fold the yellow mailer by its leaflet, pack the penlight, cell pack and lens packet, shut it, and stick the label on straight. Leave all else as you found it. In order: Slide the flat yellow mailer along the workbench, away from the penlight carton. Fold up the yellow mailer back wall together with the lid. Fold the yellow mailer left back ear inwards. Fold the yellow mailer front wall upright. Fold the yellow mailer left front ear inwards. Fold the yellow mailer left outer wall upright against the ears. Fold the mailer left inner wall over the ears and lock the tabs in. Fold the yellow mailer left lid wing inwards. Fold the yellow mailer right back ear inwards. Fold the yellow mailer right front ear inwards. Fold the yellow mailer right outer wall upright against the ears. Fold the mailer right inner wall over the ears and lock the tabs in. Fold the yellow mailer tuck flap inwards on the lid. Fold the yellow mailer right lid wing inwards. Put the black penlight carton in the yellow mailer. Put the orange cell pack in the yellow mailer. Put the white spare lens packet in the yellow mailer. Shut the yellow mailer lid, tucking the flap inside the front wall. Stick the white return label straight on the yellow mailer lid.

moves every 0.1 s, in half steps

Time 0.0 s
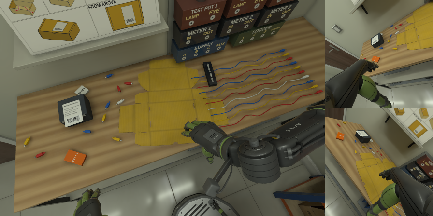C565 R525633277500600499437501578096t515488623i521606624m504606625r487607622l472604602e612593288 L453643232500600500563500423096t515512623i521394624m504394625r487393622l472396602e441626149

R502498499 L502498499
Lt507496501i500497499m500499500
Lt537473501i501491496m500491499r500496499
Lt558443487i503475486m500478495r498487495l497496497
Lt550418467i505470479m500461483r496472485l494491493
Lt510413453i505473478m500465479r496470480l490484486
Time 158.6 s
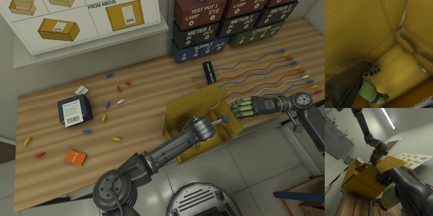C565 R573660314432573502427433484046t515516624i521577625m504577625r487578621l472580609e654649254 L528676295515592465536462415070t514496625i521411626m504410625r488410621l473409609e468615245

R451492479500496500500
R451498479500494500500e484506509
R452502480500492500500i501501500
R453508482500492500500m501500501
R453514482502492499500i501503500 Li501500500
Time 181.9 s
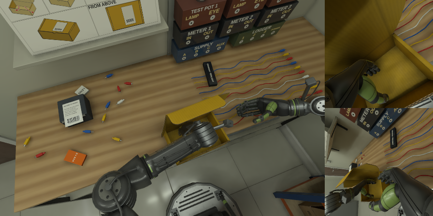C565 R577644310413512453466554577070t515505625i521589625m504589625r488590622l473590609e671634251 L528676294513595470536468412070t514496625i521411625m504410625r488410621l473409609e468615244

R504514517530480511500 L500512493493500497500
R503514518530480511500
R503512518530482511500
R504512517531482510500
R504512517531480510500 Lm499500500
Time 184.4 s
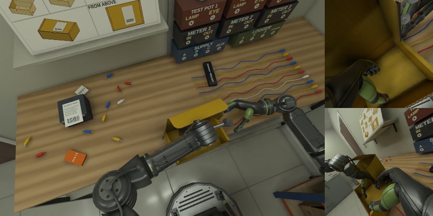C565 R561655306431534436429486569068t515505625i522586626m504590625r488590622l473590609e647652255 L529676294513594469536466413070t514496625i521410625m504411625r488410621l473409609e468615244

R465500488500516500500i500501500
R489498491500512500500i500503499
R520498491
R543498482i500504499 Li501491500
R550496470
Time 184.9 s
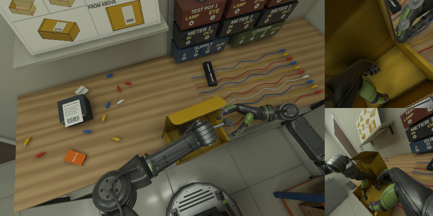C565 R562655302425534443436486575069t515505625i522587625m504589625r488590622l473590609e651653249 L529676294513594469536466413070t514496625i521411625m504411625r488410621l473409609e468615244

R535496473i499503500
hold
Ri500500501
Ri500499500
hold
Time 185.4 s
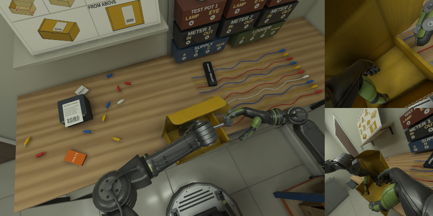C565 R566654299426534443436486575070t515505625i521590626m504589625r488590622l473590609e655653245 L529676294513594469536466413070t514496625i521411626m504411625r488410621l473409609e468615244

L498514494494500499500
R506496501503500498500 L499514491497500500500
R521492505510500486500 L500510490504500502500
R534488510516500474500 L502508489509502506500
R539486514519502472500 L501504492513502508500i501492498
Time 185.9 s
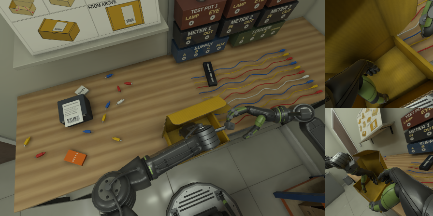C565 R571653301430545445434488574070t515505625i521589625m504589625r488590622l473590609e659648247 L529677294511596475537473411071t514496625i521409626m504411625r488410621l473409609e468616244

R538486512521502471500 L503500493515500507500
R535488507520500469500 L503496493516500506500i501497499
R531490502521500471500 L503492493519500506500i500505501
R526492499522502472500 L504494495519500506500i499508501
R524496495522502472500 L505494497517500507500e506498505
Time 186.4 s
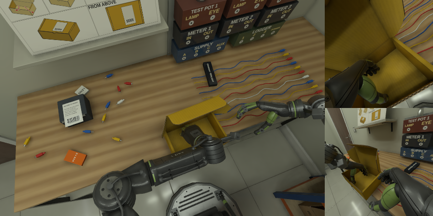C565 R581652304446573458433492573070t515505625i521589625m504589625r488590622l473590609e670637250 L530676294504600491538490408072t515496625i522407625m504411625r488410621l473409609e468617243

R522498497521502471500 L506496501517500507500
R522498497522502472500 L505496504520500508500
R522498497520500473500 L507498503520500508500
R521498495520500473500 L507500503517500507500
R519498496522502472500 L505500504517500507500
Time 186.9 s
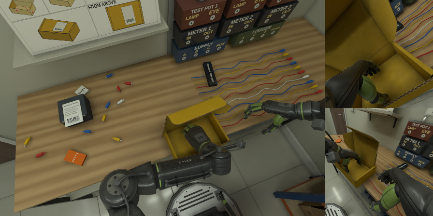C565 R588653304467591475432496573070t515505625i521589625m504589625r488590622l473590609e676627250 L531676295496600509538510408070t515496625i521410625m504411625r488410621l473409609e470618245

R519500496521502471500 L505498504517500507500
R521500495521502471500 L502498506515500507500
R521500495522502472500 L498498511511500505500
R521500495522500472500 L496498512508500501500e506494505
R518500497519500475500 L494498516506500501500
